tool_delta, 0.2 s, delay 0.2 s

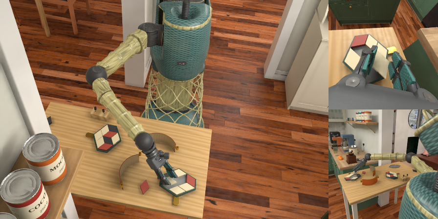R 104 1486 856, 56 71 -44, -62 0 -79, 41. Camera 2456, 4 75 66, 100 -5 0

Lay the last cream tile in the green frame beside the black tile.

R492498514503501497491
